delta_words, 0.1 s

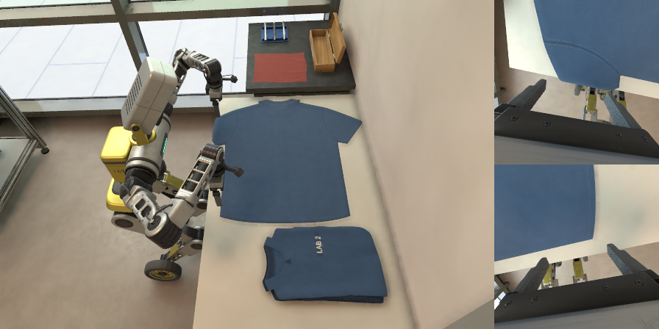R -163 1037 708, 0 100 0, -3 0 -100, 110. L -194 1037 1179, 0 100 -1, -3 -1 -100, 110. Base. Camera 1959, -5 78 62, 100 6 0

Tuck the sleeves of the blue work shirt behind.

R left 1 down 9 near 1 tipaway 0 close 17 L left 1 down 9 away 1 close 17 B500500500
